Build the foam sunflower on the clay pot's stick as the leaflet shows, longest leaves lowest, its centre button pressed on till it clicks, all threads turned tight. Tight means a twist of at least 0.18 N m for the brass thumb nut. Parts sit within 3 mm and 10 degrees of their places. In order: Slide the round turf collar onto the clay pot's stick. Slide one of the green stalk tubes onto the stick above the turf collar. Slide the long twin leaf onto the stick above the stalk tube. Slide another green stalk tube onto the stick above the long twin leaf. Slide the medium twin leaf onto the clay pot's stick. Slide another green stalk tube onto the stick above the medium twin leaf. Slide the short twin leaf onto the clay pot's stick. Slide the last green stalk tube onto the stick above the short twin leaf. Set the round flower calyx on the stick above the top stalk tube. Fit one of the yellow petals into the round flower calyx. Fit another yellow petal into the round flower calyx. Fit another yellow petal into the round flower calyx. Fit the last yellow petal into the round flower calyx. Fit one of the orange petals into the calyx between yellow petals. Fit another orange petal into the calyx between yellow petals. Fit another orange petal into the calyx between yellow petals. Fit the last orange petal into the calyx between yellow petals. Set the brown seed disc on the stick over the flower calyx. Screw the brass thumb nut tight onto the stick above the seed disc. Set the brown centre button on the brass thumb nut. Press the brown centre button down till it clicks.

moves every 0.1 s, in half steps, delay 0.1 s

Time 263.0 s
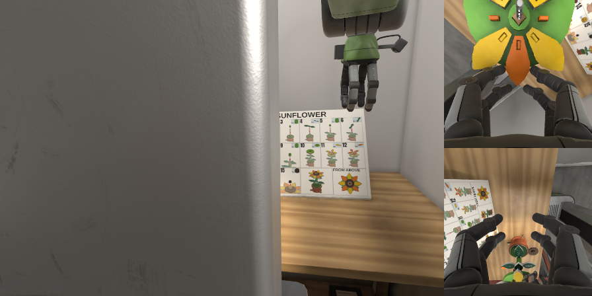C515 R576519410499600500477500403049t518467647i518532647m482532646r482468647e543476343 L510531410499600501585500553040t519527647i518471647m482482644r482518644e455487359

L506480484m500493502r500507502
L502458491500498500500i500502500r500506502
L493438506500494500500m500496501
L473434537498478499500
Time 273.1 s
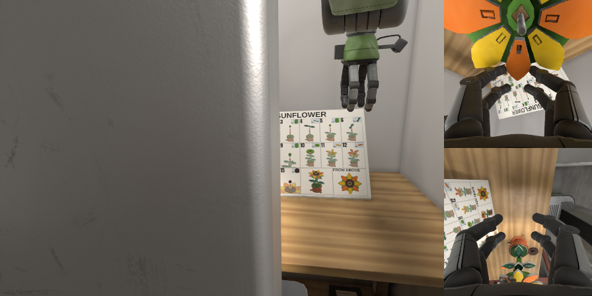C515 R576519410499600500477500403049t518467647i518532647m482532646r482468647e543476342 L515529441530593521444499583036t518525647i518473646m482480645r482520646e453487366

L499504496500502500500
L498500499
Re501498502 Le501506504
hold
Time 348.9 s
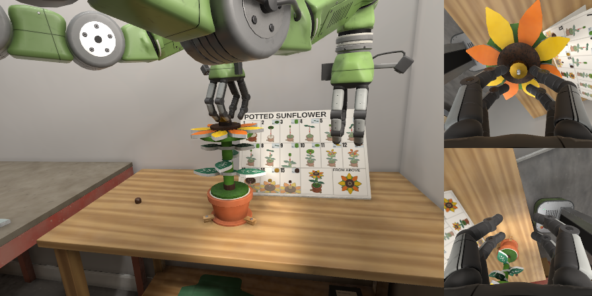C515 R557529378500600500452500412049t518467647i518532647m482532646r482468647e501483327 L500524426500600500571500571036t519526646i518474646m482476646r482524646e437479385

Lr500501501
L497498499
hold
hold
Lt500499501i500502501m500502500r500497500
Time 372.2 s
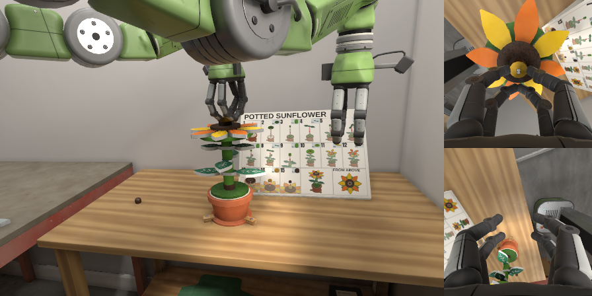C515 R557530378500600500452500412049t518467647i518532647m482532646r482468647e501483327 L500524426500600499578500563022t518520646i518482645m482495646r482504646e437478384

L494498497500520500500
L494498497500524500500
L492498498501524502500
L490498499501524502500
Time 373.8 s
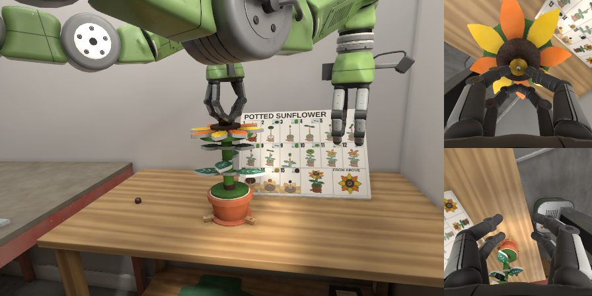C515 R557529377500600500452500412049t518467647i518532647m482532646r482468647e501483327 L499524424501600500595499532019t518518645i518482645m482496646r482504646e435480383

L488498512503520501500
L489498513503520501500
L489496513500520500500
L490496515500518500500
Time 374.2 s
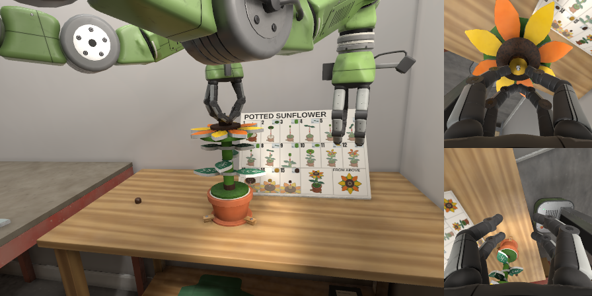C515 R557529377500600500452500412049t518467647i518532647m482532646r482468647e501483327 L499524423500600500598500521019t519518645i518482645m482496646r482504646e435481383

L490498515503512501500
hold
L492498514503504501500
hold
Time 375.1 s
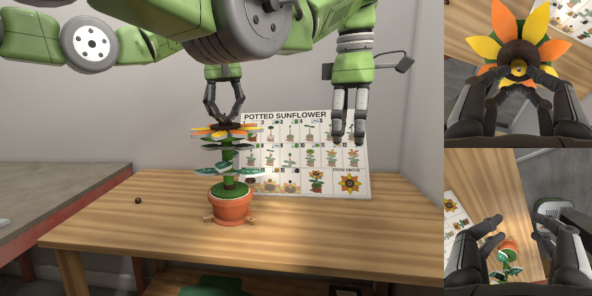C515 R557529377500600500452500412049t518467647i518532647m482532646r482468647e501483328 L498524424500600500599500513023t518520646i518481646m482494647r482506647e435481384

Lt500500499i500498499m500499499r500501499
Lt500505500i500495500m500494500r500506500
Lt500511501i500490500m500485500r500515500
Lt500511501i500492500m500482500r500518500
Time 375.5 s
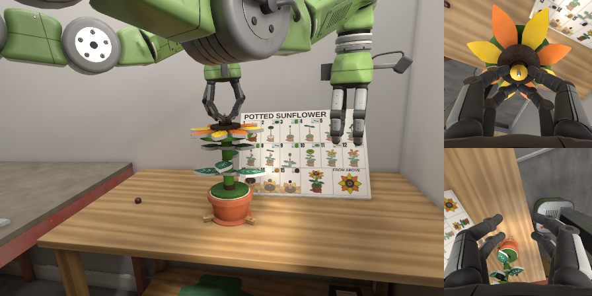C515 R557530378500600500453500412049t518467647i518532647m482532646r482468647e501483327 L497524426500600500599500513028t518523645i518478646m482492646r482508646e435481384

Lt500505501i500496501m500486500r500514500
L498496501t500499501i500501501m500492500r500508500
L497478502t500496500
L492456502t500496500
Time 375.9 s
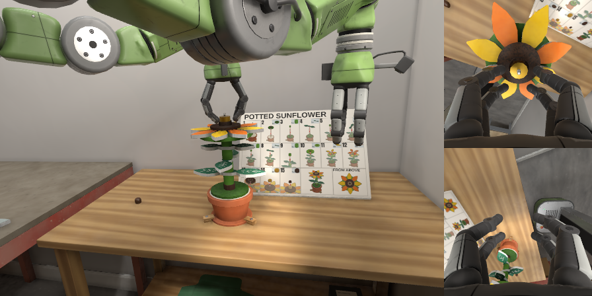C515 R557529378500600500452500412049t518467647i518532647m482532646r482468647e501483327 L498524425500600500599500512044t518532646i518471647m482474647r482525647e435481384

L467448508500494500500t500497500
L436454517500486500500
L406468530500478500500
L388484538498474501500
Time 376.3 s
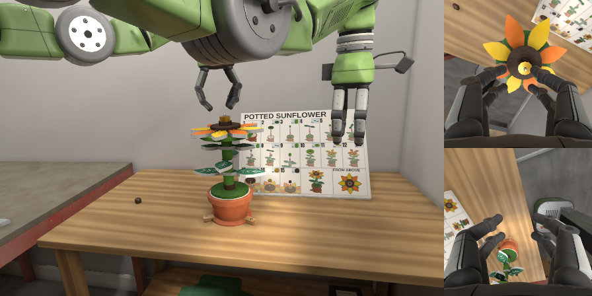C515 R557530378500600500452500412049t518467647i518532647m482532646r482468647e501483327 L492515427501600501599499517038t518528647i518473647m482473647r482527647e432476384

L381510542498468501500
L385532545498464501500
L397558542499462503500
L413578537499462503500e458542492
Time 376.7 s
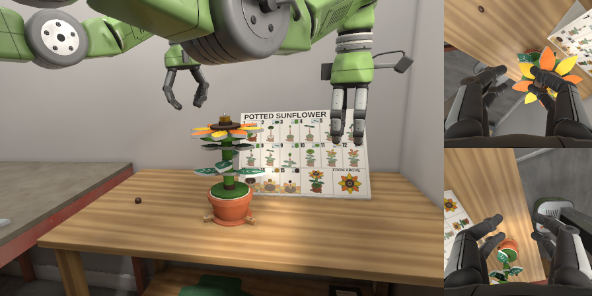C515 R557529378500600500452500412049t518467647i518532647m482532646r482468647e501483327 L469515436501600500593499538038t518527647i518473647m482473647r482527647e419478382

L425594535501460502500
L430598534501460502500
L435594531501464502500
L443586529502468499500
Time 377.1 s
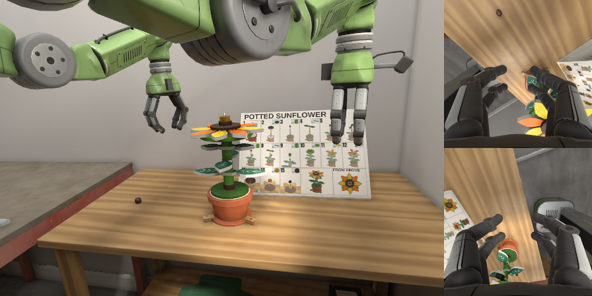C515 R557529378500600500452500412049t518467647i518532647m482532646r482468647e501483327 L453533443500600500579500562038t518527647i518473647m482473647r482527647e411487381

L451574524502472499500
L457566521503474501500
L453570523503472501500
L446580527502468499500
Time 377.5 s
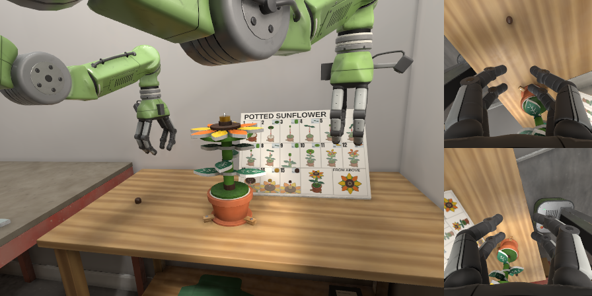C515 R557529378500600500452500412049t518467647i518532647m482532646r482468647e501483327 L443549449500600499564500577038t518527647i518473647m482473647r482527647e407494381

L441590530502464499500
L438596532503464501500
L438596532503464501500
L441588530503466501500
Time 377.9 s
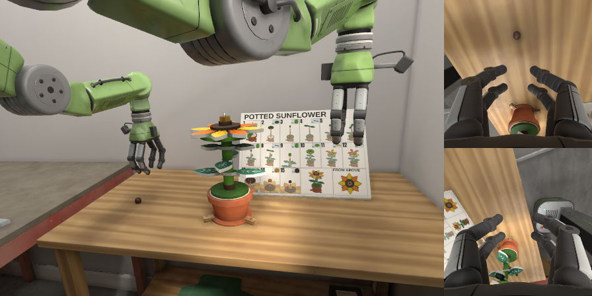C515 R557529378500600500452500412049t518467647i518532647m482532646r482468647e501483327 L431568455500600499544500590038t518527647i518473647m482473647r482527647e404499383

L453570523503472501500
L467548515503480501500
L483524507
hold
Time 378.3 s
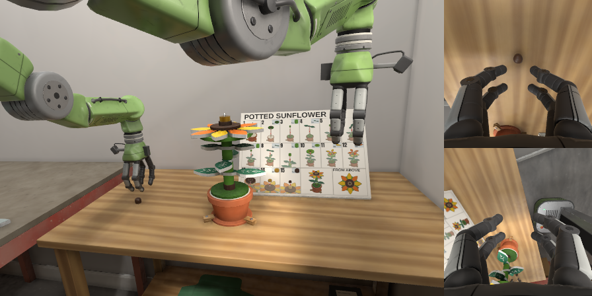C515 R557529378500600500452500412049t518467647i518532647m482532646r482468647e501483327 L422583460500600499525501597038t518527647i518473647m482473647r482527647e403502388

hold
hold
hold
hold
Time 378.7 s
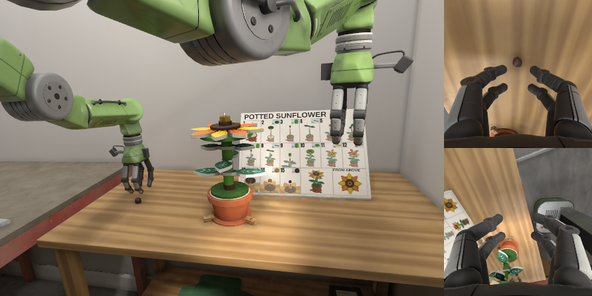C515 R557529378500600500452500412049t518467647i518532647m482532646r482468647e501483327 L421584461500600500524500597038t518527647i518473647m482473647r482527647e403502388

hold
L502500499
hold
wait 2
L499512498500498500500
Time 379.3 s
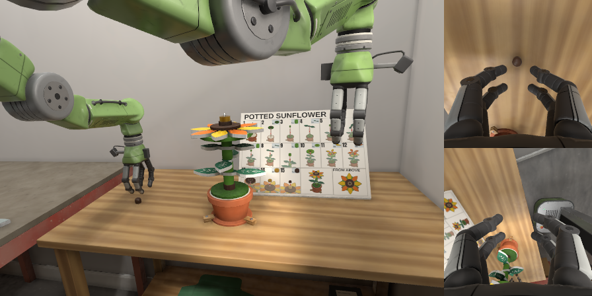C515 R557529378500600500452500412049t518467647i518532647m482532646r482468647e501483327 L421584461500600500524500597038t518527647i518473647m482473647r482527647e403502388

L499526498
L501536497
L501538497
L500538496
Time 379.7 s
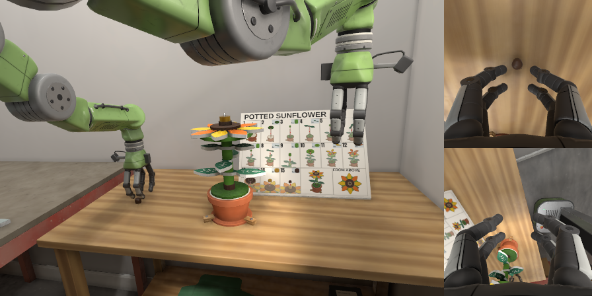C515 R557529378500600500452500412049t518467647i518532647m482532646r482468647e501483327 L422590461500600500523500597038t518527647i518473647m482473647r482527647e403503389

L498530497
L499516498
hold
hold
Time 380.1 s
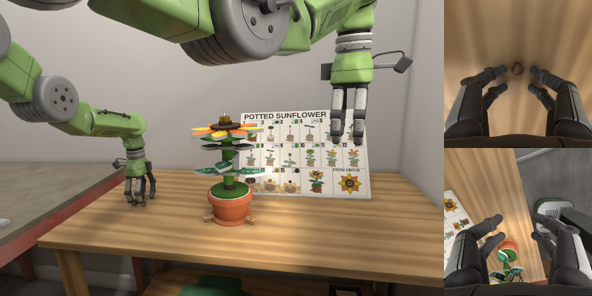C515 R557529378500600500452500412049t518467647i518532647m482532646r482468647e501483327 L421595461500600500523500597038t518527647i518473647m482473647r482527647e404503391

hold
Lt500494500i500506500m500506500r500494500
L499500498t500489500i500512500m500511500r500489500
Lt500488500i500513500m500512500r500488500
Lt500497499i500506498m500505499r500495499
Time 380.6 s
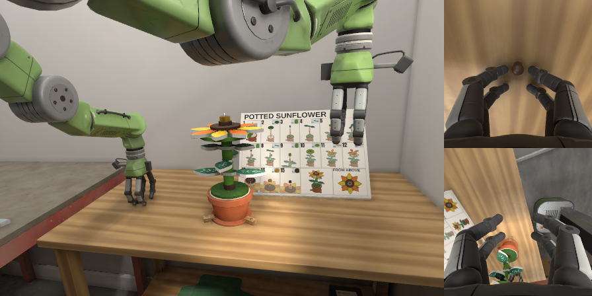C515 R557529378500600500452500412049t518467647i518532647m482532646r482468647e501483327 L421595460500600500523500597028t518522647i518478647m482478647r482522647e404504391

Lt500487495i500520491m500520492r500481492
Lt500475487i500535479m500533481r500467481
Lt500468481i500542472m500539473r500461473
Lt500469482m500530479r500470479
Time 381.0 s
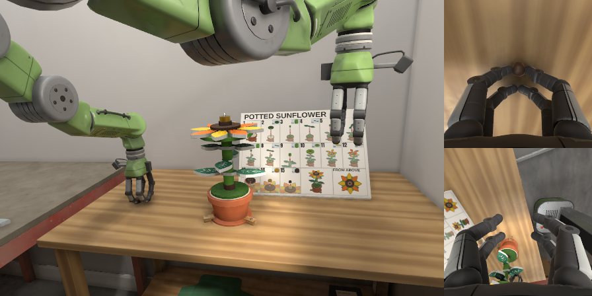C515 R557529378500600500452500412049t518467647i518532647m482532646r482468647e501483327 L421595460500600500523500597016t518517646i518485645m482495642r482506642e404504391

L499486498t500469482i500543472m500530479r500470479
L501466497r500470480
L509442495
L521420488
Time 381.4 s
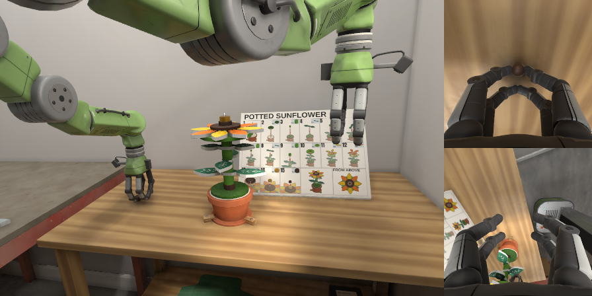C515 R557529378500600500452500412049t518467647i518532647m482532646r482468647e501483327 L421592460500600501523500597015t518515645i518485645m482495641r482505641e403503390

L538406482
L555402475
L564404471e515482486
L570404468e517484490
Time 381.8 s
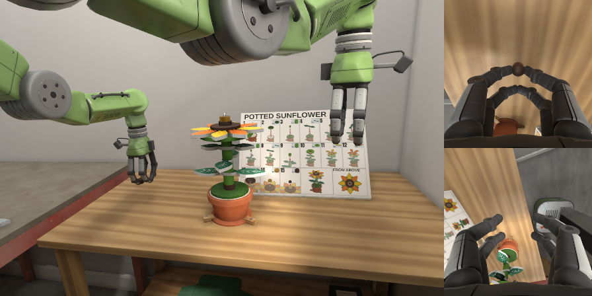C515 R557529378500600500452500412049t518467647i518532647m482532646r482468647e501483327 L429575457500600501523499597015t518515645i518485645m482495641r482505641e404501384

Re501500502 L570406468e519476496
L567408468
L568406469
L567404468
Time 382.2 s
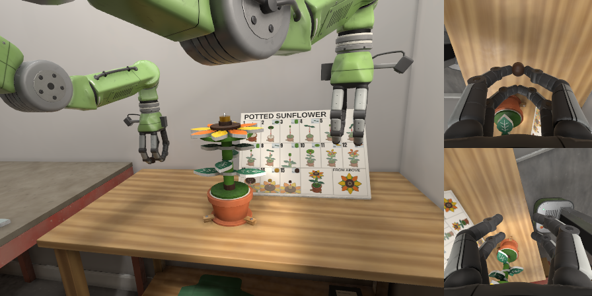C515 R557529378500600500452500412049t518467647i518532647m482532646r482468647e501483327 L443555451500600502523499597015t518515645i518485645m482495641r482505641e407496381

L570402468497498499500
L570406468
L572404469
L573408466
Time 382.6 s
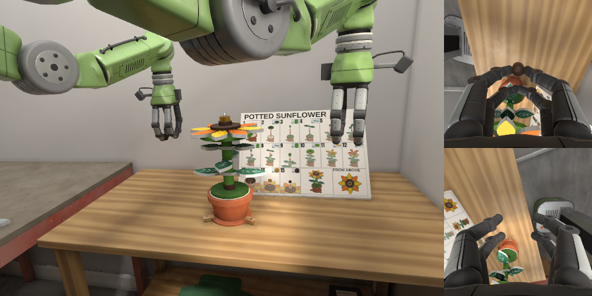C515 R557529378500600500452500412049t518467647i518532647m482532646r482468647e501483327 L457536445500600501522499598015t518515645i518485645m482495641r482505641e413488382

L581414464
L590428463
L602444464
L608462462
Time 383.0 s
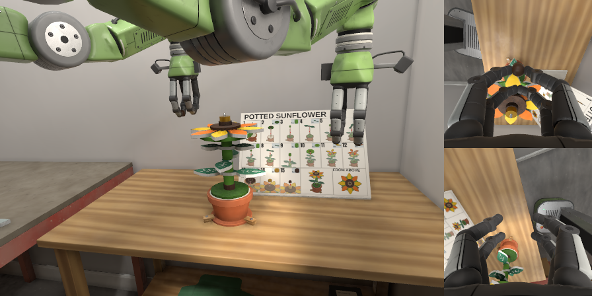C515 R557529378500600500452500412049t518467647i518532647m482532646r482468647e501483327 L473519438500600501522499598015t518515645i518485645m482495641r482505641e421476384

L607476465
L601484466
L579496472
L547514482
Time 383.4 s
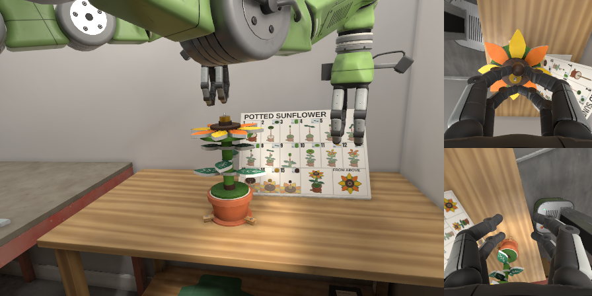C515 R557530378500600500452500412049t518467647i518532647m482532646r482468647e501483327 L495513431499600500522500598015t518515645i518485645m482495641r482505641e435468387

L518520492
hold
L497502499
hold
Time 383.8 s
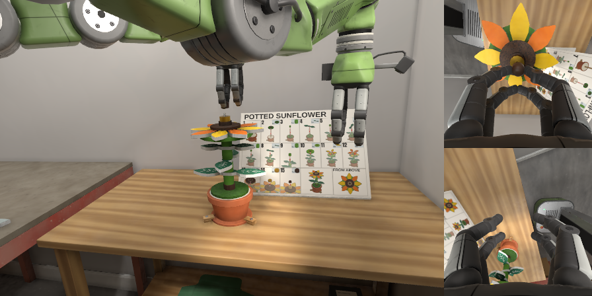C515 R557529378500600500452500412049t518467647i518532647m482532646r482468647e501483327 L502516429500600500522500598015t518515645i518485645m482495641r482505641e439469387

hold
hold
hold
L495498499
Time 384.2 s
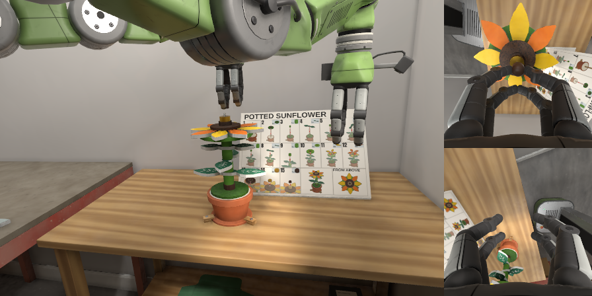C515 R557530378500600500452500412049t518467647i518532647m482532646r482468647e501483327 L502516429500600500522500598015t518515645i518485645m482495641r482505641e439469387

hold
hold
hold
hold
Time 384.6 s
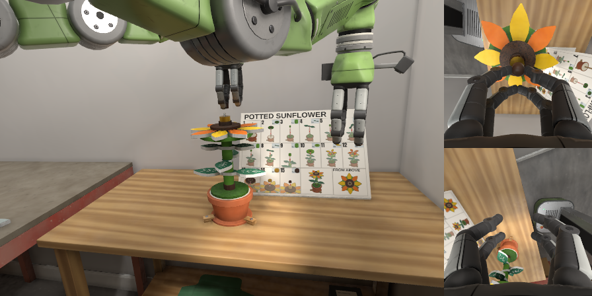C515 R557529378500600500452500412049t518467647i518532647m482532646r482468647e501483327 L502516429500600500522500598015t518515645i518485645m482495641r482505641e439469387

L496506498
L496512498
L496514498
L496510498
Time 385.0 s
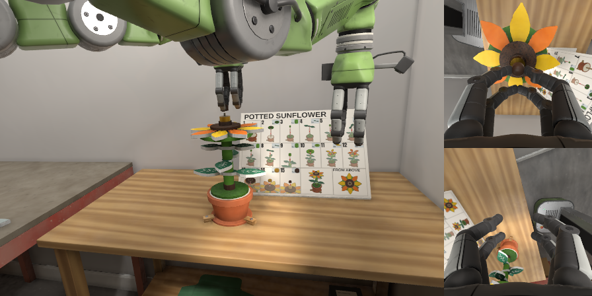C515 R557530378500600500452500412049t518467647i518532647m482532646r482468647e501483327 L502518429500600500522500598015t518515645i518485645m482495641r482505641e439470386

L496510498
L496510498
hold
hold
